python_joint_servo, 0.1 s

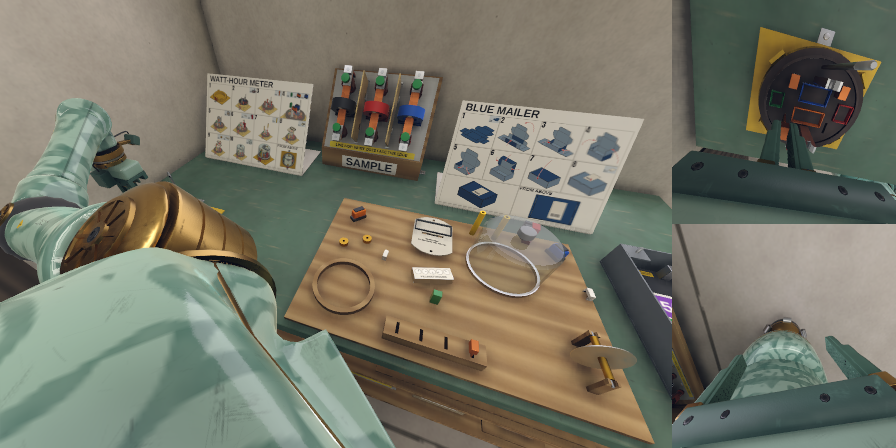R joints 28 23 -115 50 -161 26 -58, 167 -253 440, -1 0 -100, -63 -78 0, 110. L joints 126 132 -86 60 104 -126 9, -58 776 951, 0 1 -100, 65 -76 -1, 11. Torso joints 328. Base. Head 58 44. Camera 112 70 1368, 38 61 -69, 85 -52 0
right.servo_j([0.485, 0.404, -2.012, 0.874, -2.809, 0.454, -1.014])
right.gripper.move(0.110)
left.servo_j([2.202, 2.311, -1.505, 1.045, 1.820, -2.198, 0.150])
left.gripper.move(0.011)
torso.move(0.328)
base.move(0.000, 0.000, 0.000)
head.move(1.019, 0.767)

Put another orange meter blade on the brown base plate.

left.servo_j([2.207, 2.312, -1.509, 1.043, 1.814, -2.192, 0.145])
left.gripper.move(0.000)
